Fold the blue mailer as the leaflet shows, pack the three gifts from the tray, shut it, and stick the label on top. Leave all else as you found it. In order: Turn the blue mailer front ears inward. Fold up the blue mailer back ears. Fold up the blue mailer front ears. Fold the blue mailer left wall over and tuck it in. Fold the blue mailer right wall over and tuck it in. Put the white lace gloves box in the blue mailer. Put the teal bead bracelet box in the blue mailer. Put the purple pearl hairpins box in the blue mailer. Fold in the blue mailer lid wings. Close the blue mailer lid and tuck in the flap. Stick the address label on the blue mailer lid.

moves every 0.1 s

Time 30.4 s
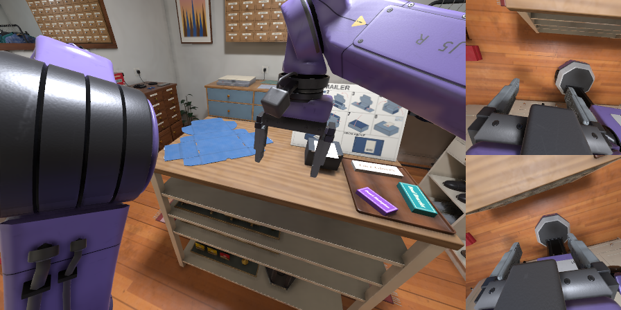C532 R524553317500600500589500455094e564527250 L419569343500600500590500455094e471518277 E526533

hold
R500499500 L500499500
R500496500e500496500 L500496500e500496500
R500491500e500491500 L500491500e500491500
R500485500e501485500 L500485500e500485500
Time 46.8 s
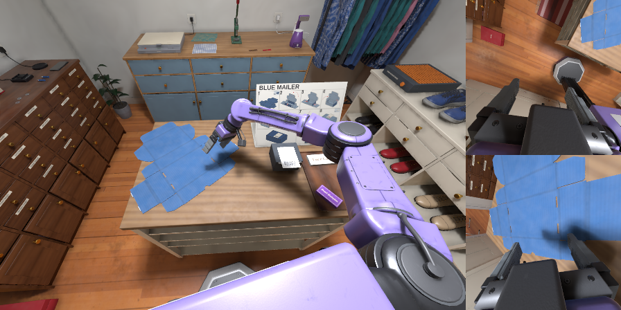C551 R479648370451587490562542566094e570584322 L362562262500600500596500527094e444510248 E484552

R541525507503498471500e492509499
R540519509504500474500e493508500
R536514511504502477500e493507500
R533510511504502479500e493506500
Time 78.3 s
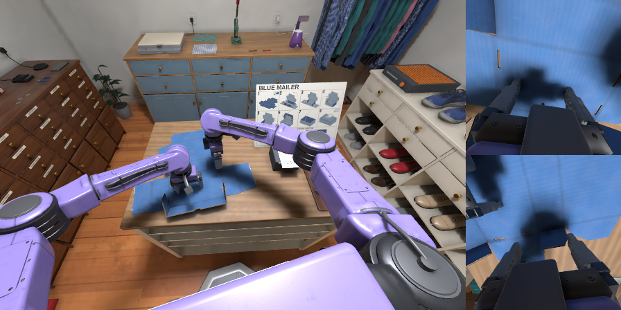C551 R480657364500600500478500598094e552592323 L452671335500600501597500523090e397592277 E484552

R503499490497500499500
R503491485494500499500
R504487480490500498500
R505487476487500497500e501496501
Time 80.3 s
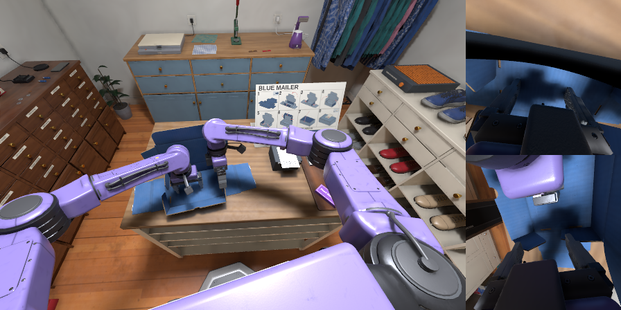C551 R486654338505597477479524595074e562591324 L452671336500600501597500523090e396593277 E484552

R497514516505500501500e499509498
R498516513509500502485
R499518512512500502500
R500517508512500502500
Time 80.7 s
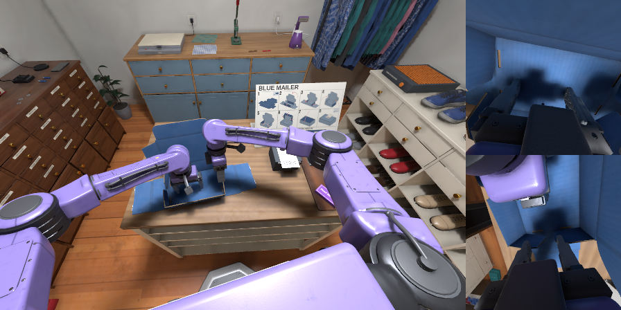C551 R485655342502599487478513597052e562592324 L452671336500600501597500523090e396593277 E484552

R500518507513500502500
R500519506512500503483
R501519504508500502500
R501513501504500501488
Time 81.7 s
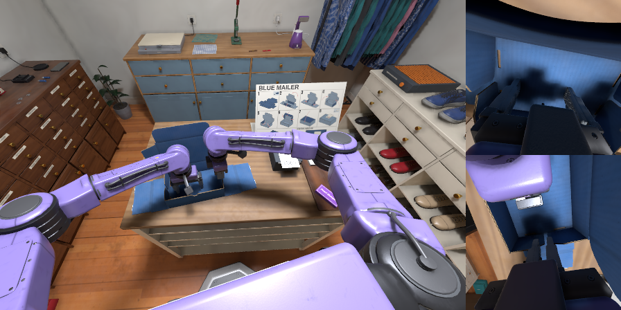C551 R485657343500600501478499598015e565592323 L452671335500600501597500523090e397593277 E484552

L499493500
L498476500
L497457500e490477498
L496450500500500500496e490476497
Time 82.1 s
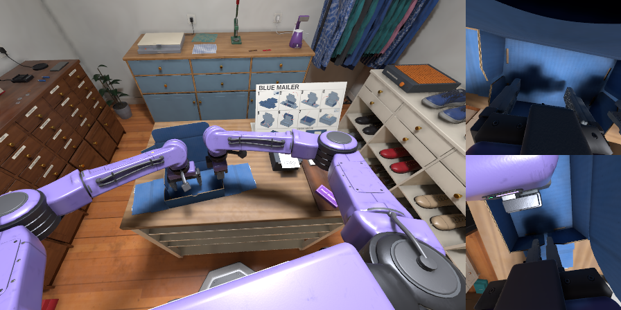C551 R485657343500600500478500598015e566592322 L451662334500600501597500523090e395588276 E484552

L491459499
L483473498499500500488
L468488495
L453496493500500500486e472498474
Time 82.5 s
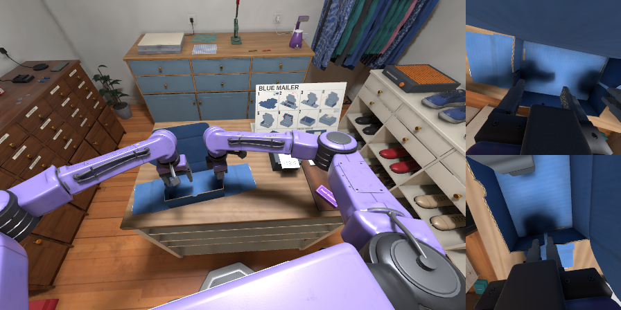C551 R485658343500600500478500598015e565592322 L444652333500600501597500523061e389582273 E484552

L442500491e467500466
L437501490500500500490e468501463
L436502489e472500464
L437505489499500500494e476502465
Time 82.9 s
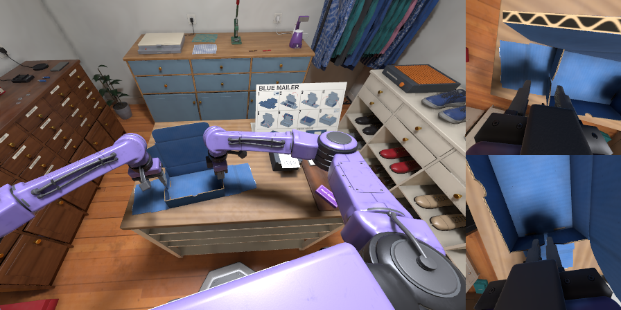C551 R485657343500600500478500598015e566592322 L422652329500600501597500523044e378582260 E484552

L437509489e479504465
L438512489
L438516488
L440520488
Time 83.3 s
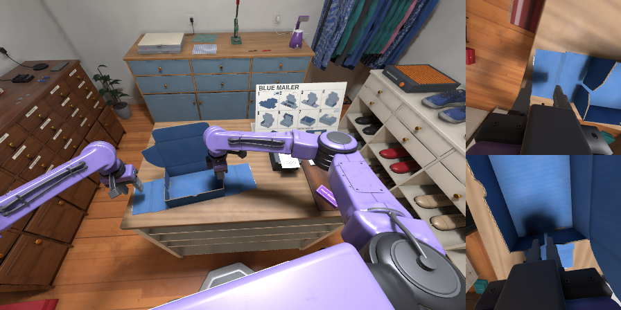C551 R485657343500600500478500598015e566592322 L400656324500600501597499523044e371583248 E484552

L447523489
L456524492e495509484
L472528495
L487531499
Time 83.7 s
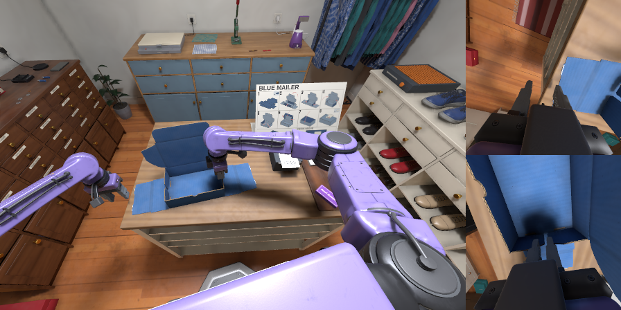C551 R485657343500600500478500598015e566592322 L385665321501600501597499523044e369586242 E484552

L499528501
L503522502
L503512502
hold
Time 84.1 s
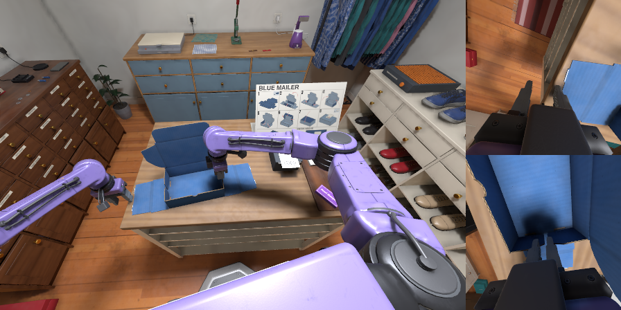C551 R485657343500600500478500598015e566592322 L386672321500600501597500523044e370588244 E484552

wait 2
L500501502
L501501502
R500509501 L503501501
L506501500
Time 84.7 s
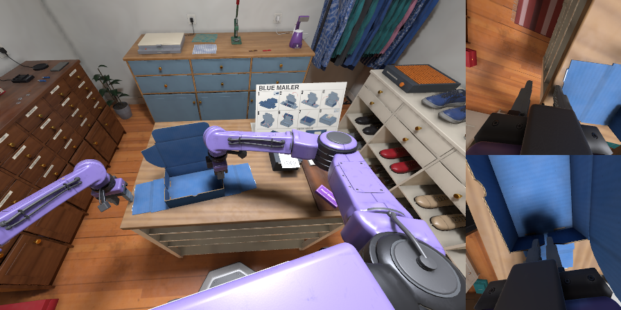C551 R485658343500600500478500598015e566592322 L387672321500600501597500523044e370588244 E484552

R500510501 L507500500
L506500502
L504498502
L504495502
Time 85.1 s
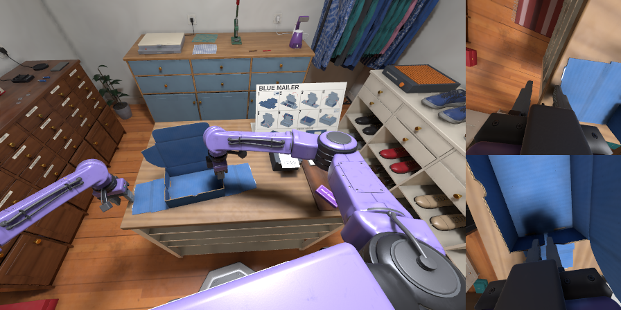C551 R485658343500600500478500598015e566592323 L388672321499600501597500523043e370588244 E484552

L505491503
L506488503
L507485503
L509484504
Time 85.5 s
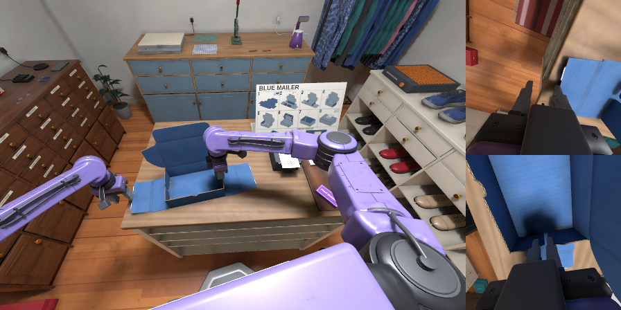C551 R485658343500600500478500598015e566592323 L389667321499600501597501523043e370586244 E484552

L511484504e500499501
L514485505
L516486505
L517487506
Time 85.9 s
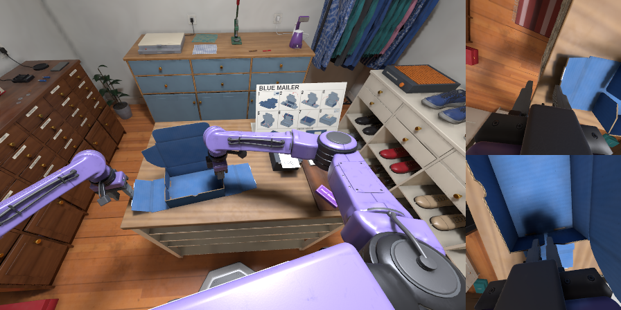C551 R485658343500600500478500598015e566592323 L392661322499600501597501523042e370585244 E484552

L518490506
L519493506
L520496506
L521498506
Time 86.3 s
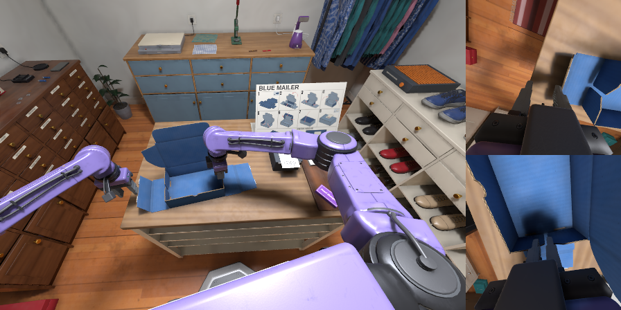C551 R485658343500600500478500598015e565592323 L398658323500600501597500523043e370584246 E484552

L522491507501501500500
L523483508502501500500
R501509501500500500500 L526477509504500501500
L528477510506500501500e503496507
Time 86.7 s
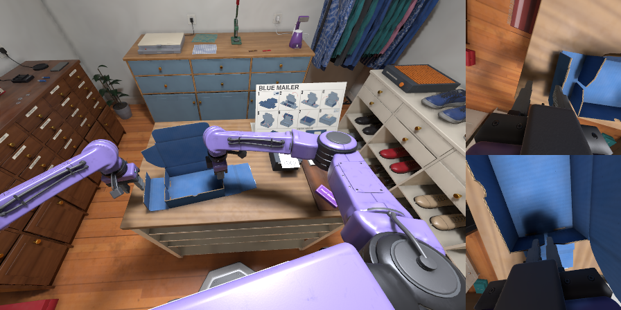C551 R485657343500600500478500598015e566592323 L407651325499600504597500523044e371581249 E484552

Re501508498 L530480512508500502500
L529484512509500501512
L530491512510500499500
L531497512511500496516
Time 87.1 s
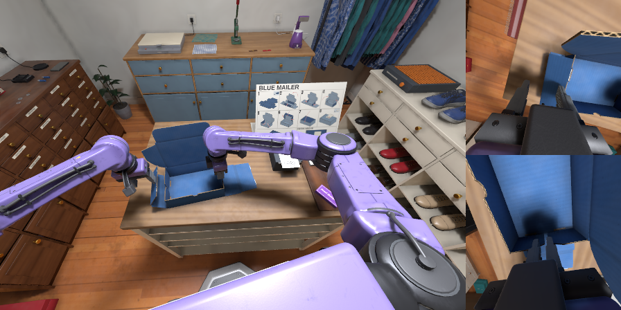C551 R485657343500600500478500598014e566593322 L417646329498599516597498522067e372581251 E484552

L530505512512499493500
L528511512513499490513
L527516512513499489500
L526517511513499489500
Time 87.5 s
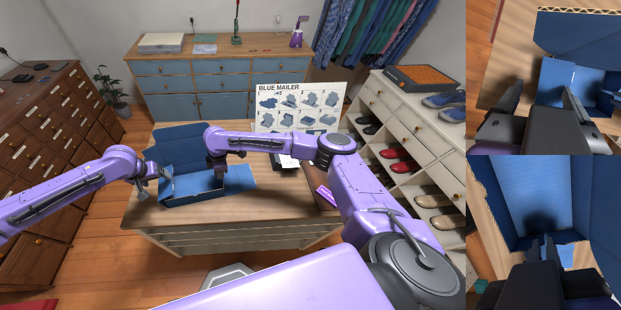C551 R485657343500600500478500598014e566593322 L427649332509594532596484522080e372583250 E484552

L521515509513498490500
L514513507513498491486e497514488
L508511506512497494500e497514488
L505511506510497498483
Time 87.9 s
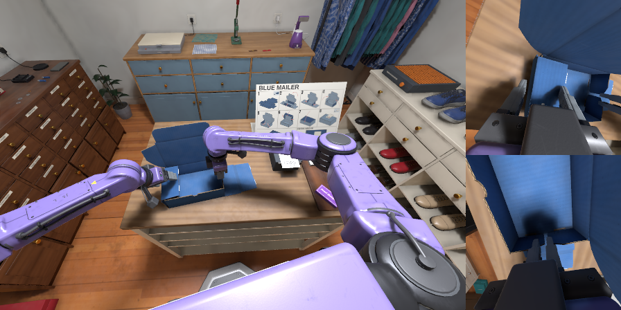C551 R485657343500600500478500598014e566593322 L433653335516587547593471522053e371588247 E484552

L502510505509498505500
L499509504507498511492
R501507501 L496508504506498517500
R501504501 L495508504506498520491
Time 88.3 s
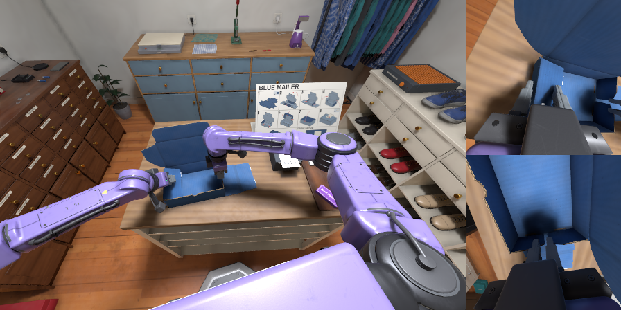C551 R485657343500600500478500598014e566593322 L432655335503583555596482522035e372590248 E484552

R501501500 L494508504506498520500
R501499500 L494509503506499518490
L493511501504499512490
L494514500502500507496
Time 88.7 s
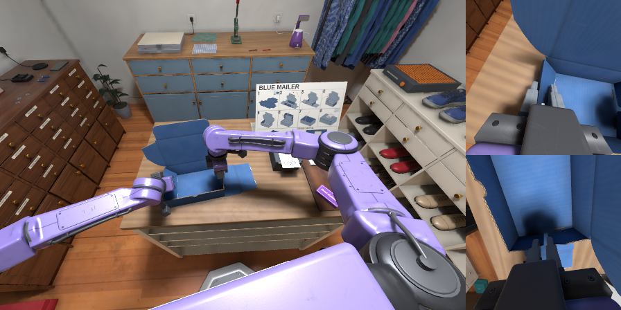C551 R485656342500600500478500598014e566592322 L431657336487578561597499522023e375592251 E484552

L493517499499500506500e504509502
R499501500 L492520499497500507490
L493523499496499506490
L495524500497499504490
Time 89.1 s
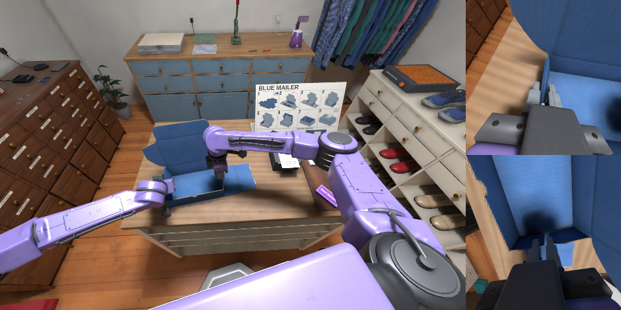C551 R485656342500600500478500598014e566592323 L429661336483578561597505522016e376595253 E484552

L497521501
L498522501
L498521501
L499522501
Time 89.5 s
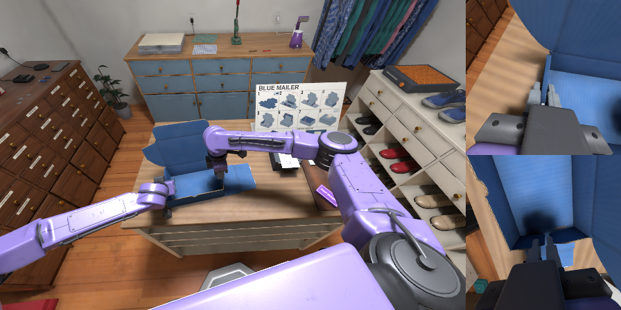C551 R485656342500600500478500598015e566592323 L429664336482577561597505522015e376596253 E484552

L499518501
hold
hold
hold
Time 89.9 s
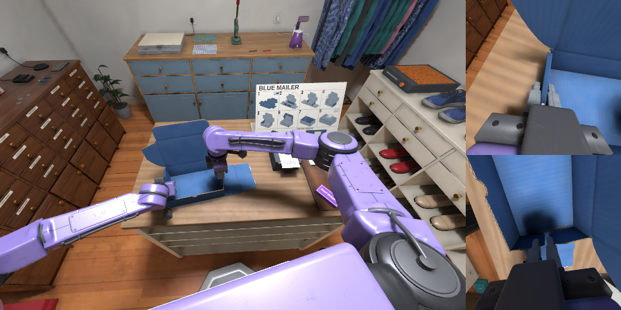C551 R485656342500600500478500598015e566592323 L429665336482578560597505522015e377596253 E484552

hold
hold
hold
hold
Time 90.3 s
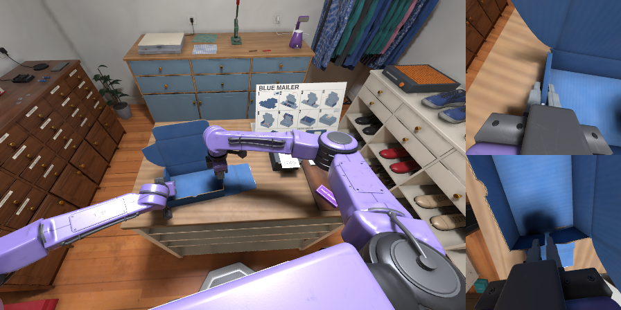C551 R485656342500600500478500598015e566592323 L429665336482578560597505522014e377596253 E484552

hold
hold
hold
L500512501
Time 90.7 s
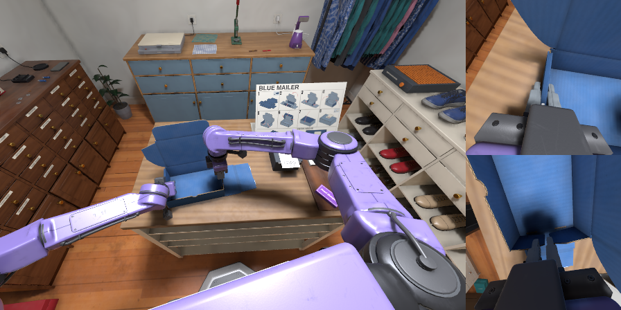C551 R485656342500600500478500598015e566592323 L429665336482578560597506522014e377596253 E484552

L500514501
L500516501
L500516501
L500516501
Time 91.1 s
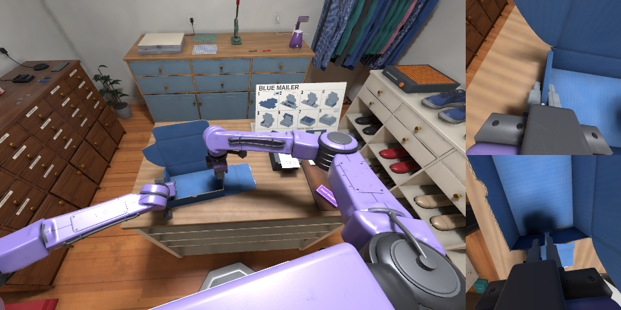C551 R485656342500600500478500598014e566592323 L429667336482578560597505522015e377597254 E484552

hold
hold
L500514502
hold
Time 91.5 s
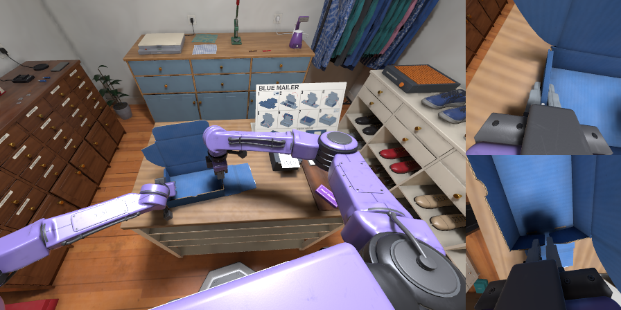C551 R485656342500600500478500598014e566592323 L429667336482579559597505522014e377597254 E484552

hold
L499516502
L498518501
L497519501
hold
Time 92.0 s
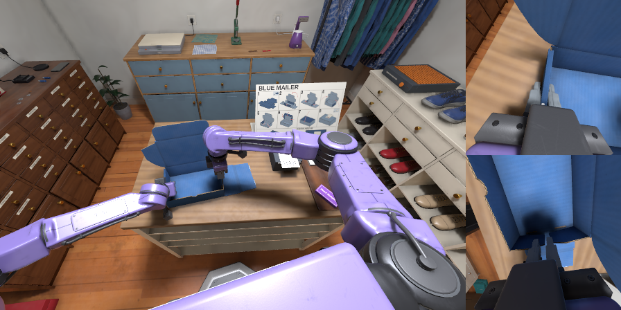C551 R485656343500600500478500598014e565593323 L428667336482579559597505522015e376597254 E484552

hold
hold
hold
hold
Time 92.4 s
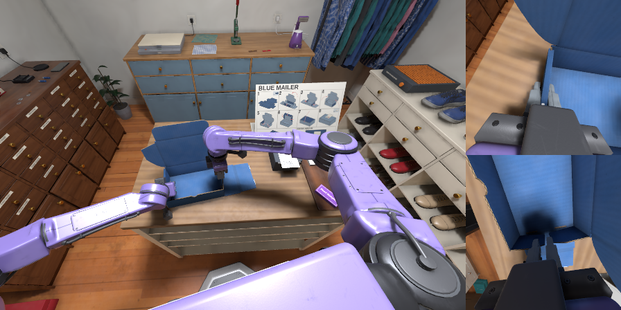C551 R485656343500600500478500598014e565593323 L428667336482579558597505522014e376596254 E484552

hold
hold
hold
L497518502501500502510
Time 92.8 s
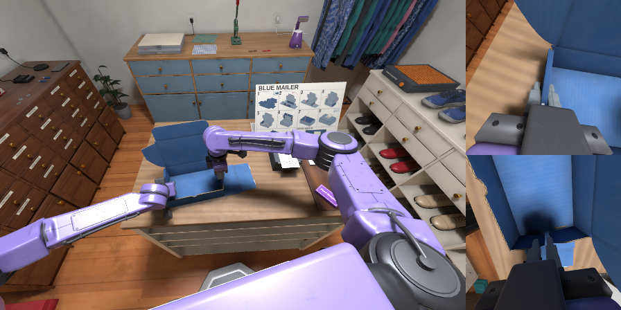C551 R485656343500600500478500598014e565593323 L428667336482579558597505522014e376597254 E484552

L497518502501500502506
L497518502
hold
hold
hold
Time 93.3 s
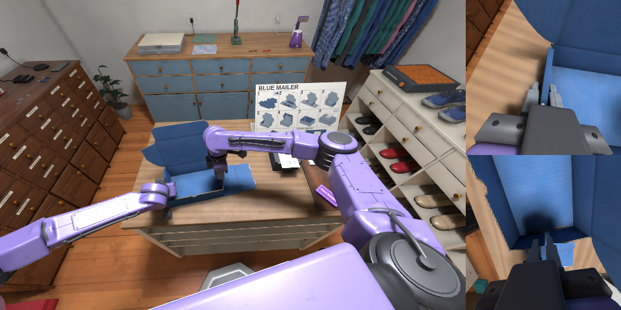C551 R485656342500600500478500598014e565592323 L428668336483580557597505522021e377596254 E484552

L496516503
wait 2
L496518503
L496519503503499502490
hold
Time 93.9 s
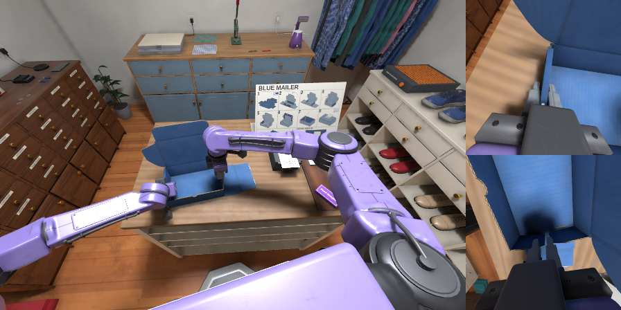C551 R485656343500600500478500598014e565593323 L429668336483580557598505521016e377596255 E484552

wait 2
L496519503503499503493
hold
L496519503503500504504
hold
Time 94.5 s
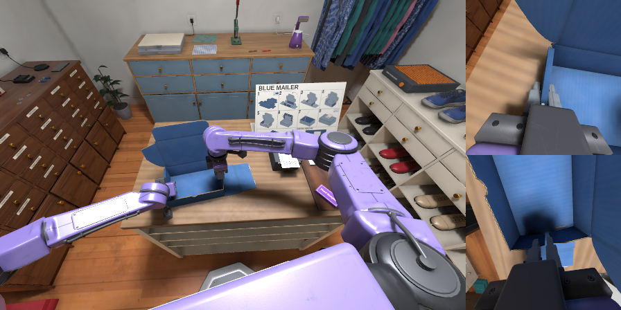C551 R485656343500600500478499598014e565593323 L429668336483581557597504522015e377596255 E484552

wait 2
L496516503
L496513503
L496510503
L496508503
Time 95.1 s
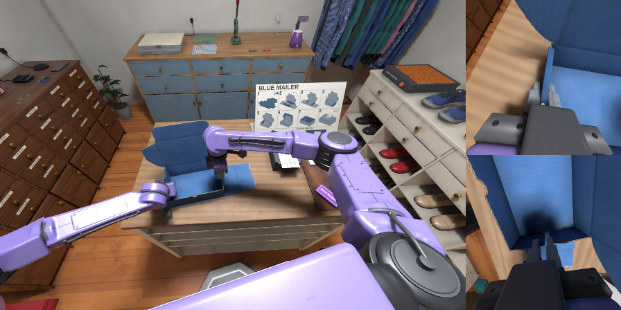C551 R485656342500600500478500598015e566592323 L429668335483581557597505522016e377596254 E484552

L496507503
hold
hold
L496507503504500503492
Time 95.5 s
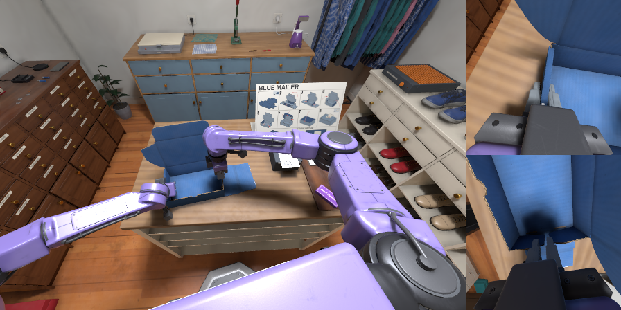C551 R485656342500600500478500598015e566592322 L429668335483581557597505522016e377596254 E484552

hold
hold
hold
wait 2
L496510503503500504506
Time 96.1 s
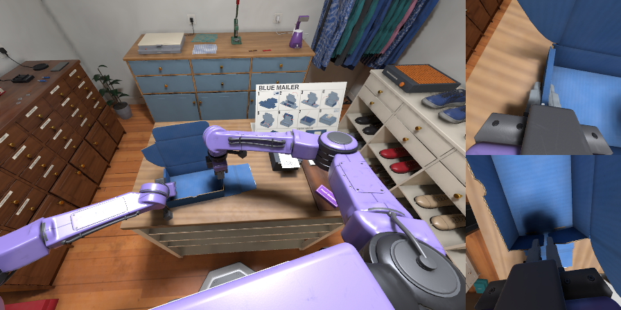C551 R485657342500600500478500598015e566592322 L429668335483581557597504523014e377596254 E484552

L496513503
L496515503
R499502502 L496517503
L496519503
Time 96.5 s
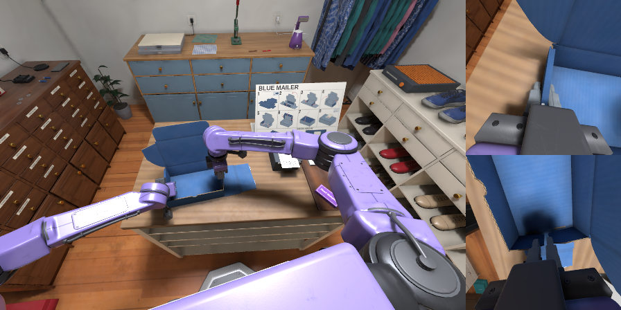C551 R485657343500600501478499598014e565593323 L428668336483581557597505522015e377596255 E484552

hold
hold
L496519503
hold
